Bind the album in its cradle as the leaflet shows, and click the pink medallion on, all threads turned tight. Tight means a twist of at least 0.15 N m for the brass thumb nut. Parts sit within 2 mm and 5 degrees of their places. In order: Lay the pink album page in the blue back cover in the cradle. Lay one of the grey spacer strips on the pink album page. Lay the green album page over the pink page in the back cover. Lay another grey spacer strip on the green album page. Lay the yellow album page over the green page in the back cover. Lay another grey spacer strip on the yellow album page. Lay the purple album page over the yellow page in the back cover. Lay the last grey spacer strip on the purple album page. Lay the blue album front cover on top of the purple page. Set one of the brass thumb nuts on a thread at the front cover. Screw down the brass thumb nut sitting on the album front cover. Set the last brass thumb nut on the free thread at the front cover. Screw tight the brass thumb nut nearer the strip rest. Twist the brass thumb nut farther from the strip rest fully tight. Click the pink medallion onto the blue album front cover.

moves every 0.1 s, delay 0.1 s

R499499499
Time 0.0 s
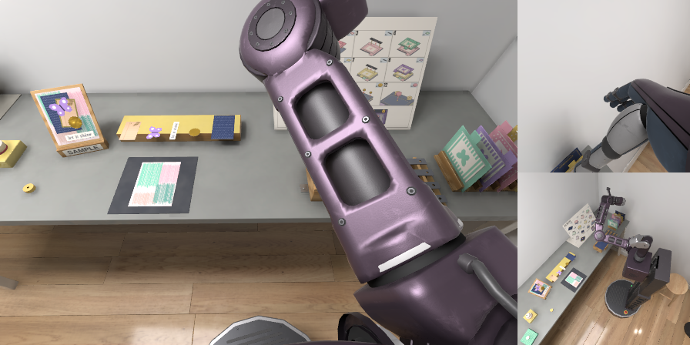C554 R602516328572558538547500412081t513490603i518589604m503590605r489590602l476588586e508535316

hold
Ri501500500r500491501l500498501
Rm501500500r500464495l502480506
Ri502500500m502500500r502446473l505455497
Rr502455456l506448474
Rl504465460
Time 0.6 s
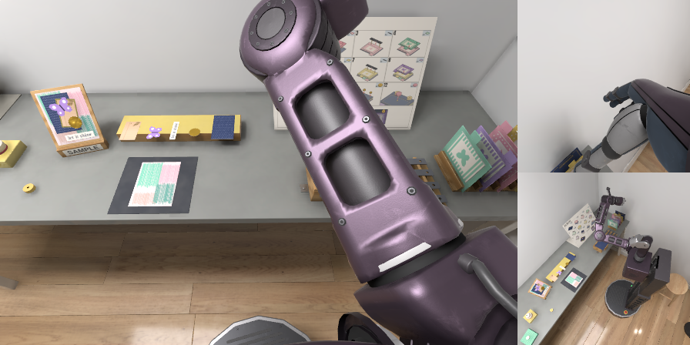C554 R602516328572558538547500412081t513490603i519589604m504590605r489555597l478567591e508535316

Rr501496480
Rl500499487
Rr500500498l501500498
R499498498r500501496l500501497
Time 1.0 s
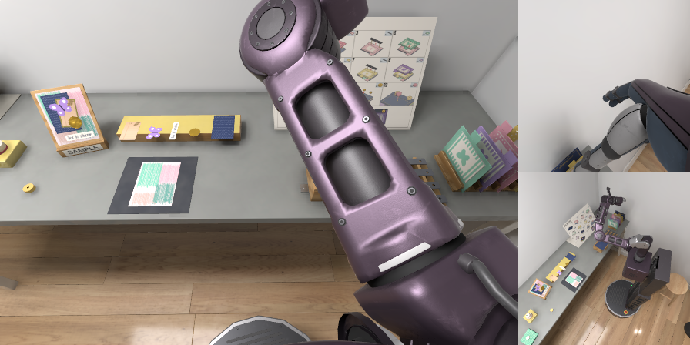C554 R602516328572558538547500412081t513489603i520589604m505590605r492533559l482532553e508535316

R499493498r500501497l500501497e500494500
R499487498e500487500
R499481498r500500499e500481500
R499476498e501478500
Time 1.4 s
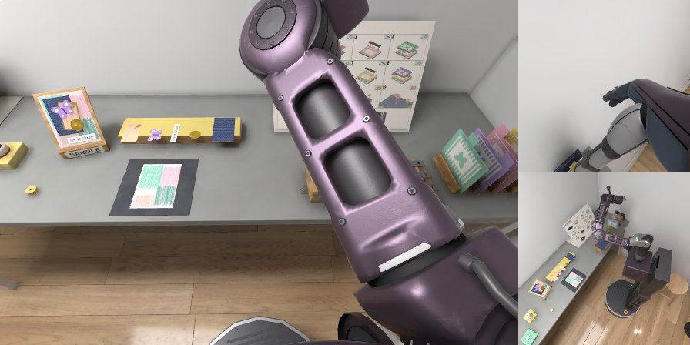C554 R602516327572558538547500412081t513489603i520589604m505590605r492534556l482533550e508536315

R499473499e502476500
R499476499e501478500
R499478499e500479500
R499479498e500480500
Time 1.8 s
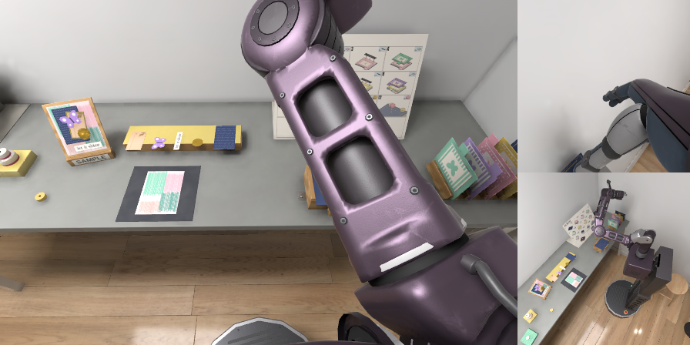C554 R602515328572558538547500412081t513489603i520589604m505590605r492534556l482533550e509534315

R499480498e500481500
R499481498e500481500
R499479499e500480500
R499479499e500480500
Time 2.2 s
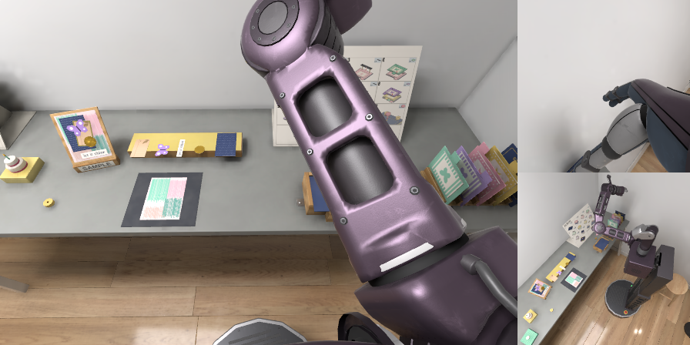C554 R602515327572558538547500412081t513489603i520589604m505590605r492534556l482533550e509535315

R499479499e500480500
R499480498e500481500
R498481498e500482500
R498482498e500483500
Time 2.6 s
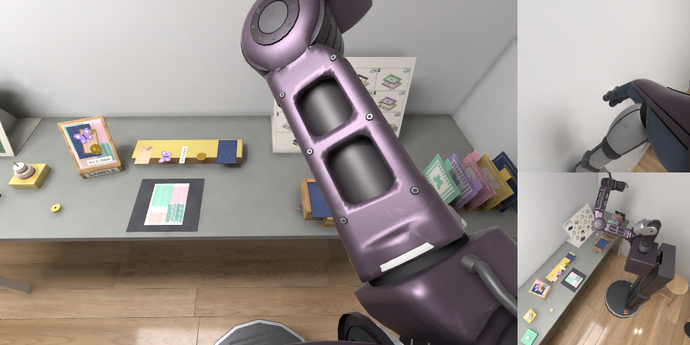C554 R602514327572558538547500412081t513489603i520589604m505590605r492534556l482533550e509534315

R499483499e500483501
R499480499e500480501
R499479498e500479500
R499482498e500482500
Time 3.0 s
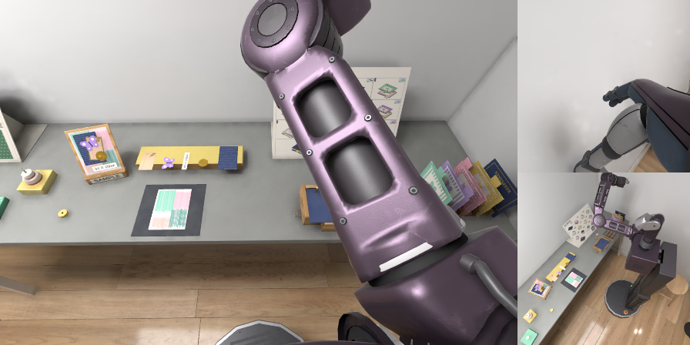C554 R602515328572558538547500412081t513489603i520589604m505590605r492534556l482533550e509535315

R499487498e499487501
Re500493501
hold
hold
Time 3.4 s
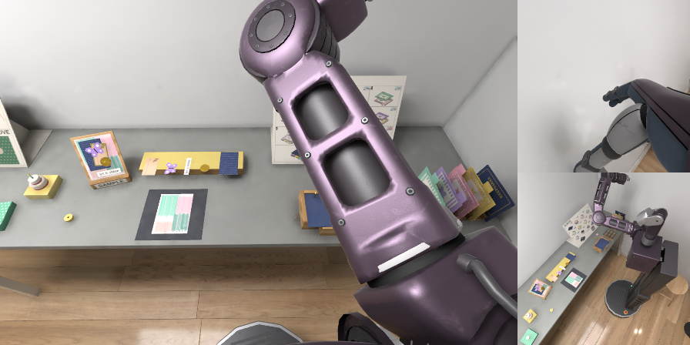C554 R602517327572558538547500412081t513489603i520589604m505590605r492534556l482533550e508535316

hold
hold
B501499499
B507494493
B518484483
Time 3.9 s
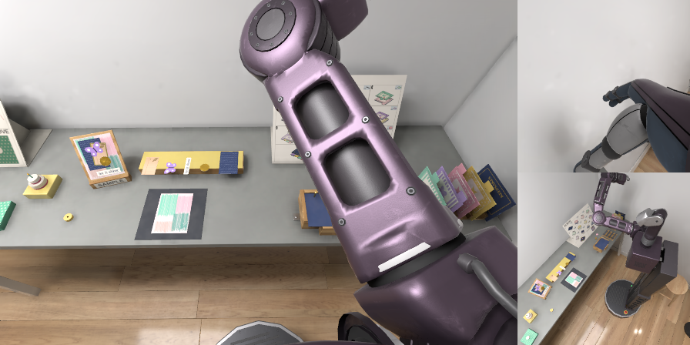C554 R602517327572558538547500412081t513489603i520589604m505590605r492534556l482533550e508535316

B529473473
B533468468
B530472471
B521481480
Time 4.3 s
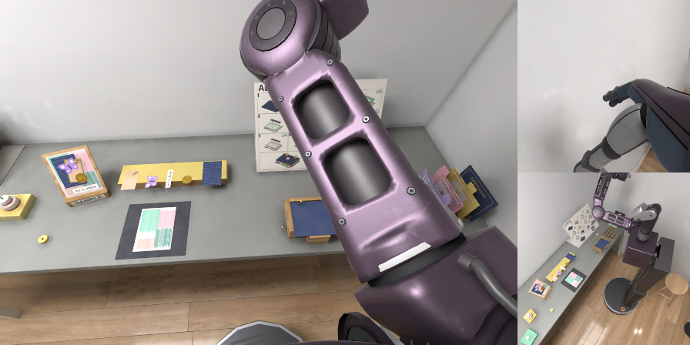C554 R602516328572558538547500412081t513489603i520589604m505590605r492534556l482533550e509535316

hold
hold
hold
hold
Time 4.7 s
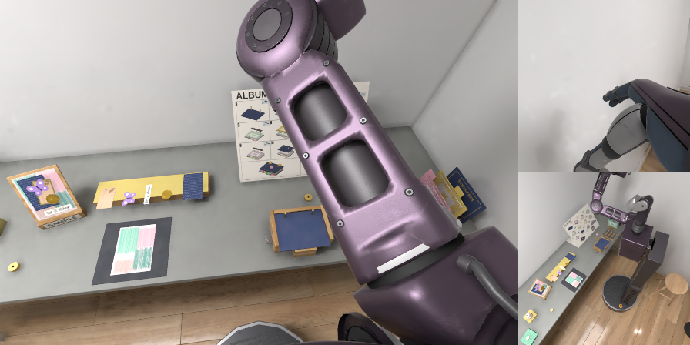C554 R601516326572558538547500412081t513489603i520589604m505590605r492534556l482533550e506535314

hold
hold
hold
hold
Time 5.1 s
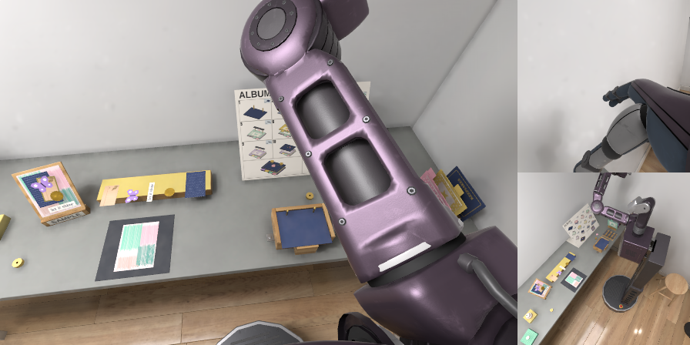C554 R602517328572558538547500412081t513489603i520589604m505590605r492534556l482533550e508535315

hold
hold
R503508504499502498500t500502501i500498501m500498500e508515506
R508517510497505495500t500512501i500485501m500488500e516531511
